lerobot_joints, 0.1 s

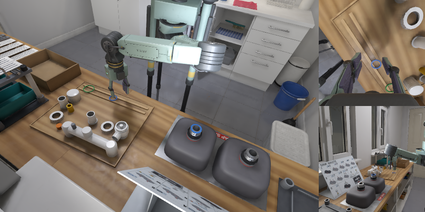R joints -41 107 81 133 71 85 35, 526 -162 92, 0 1 -100, 80 -61 0, 56. Torso joints 610. Base. Camera 1087 167 659, -68 -15 -72, -29 95 7
{"j1.pos": -40.8, "j2.pos": 107.1, "j3.pos": 80.9, "j4.pos": 132.9, "j5.pos": 71.4, "j6.pos": 85.3, "j7.pos": 34.6, "grip.pos": 47, "t1.pos": 609.6, "forward.pos": 0.0, "left.pos": 0.0, "turn_left.pos": 0.0}

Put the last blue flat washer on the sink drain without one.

{"j1.pos": -33.4, "j2.pos": 106.7, "j3.pos": 83.7, "j4.pos": 131.9, "j5.pos": 73.6, "j6.pos": 83.4, "j7.pos": 28.7, "grip.pos": 47, "t1.pos": 610.6, "forward.pos": -0.1, "left.pos": -0.1, "turn_left.pos": 0.0}
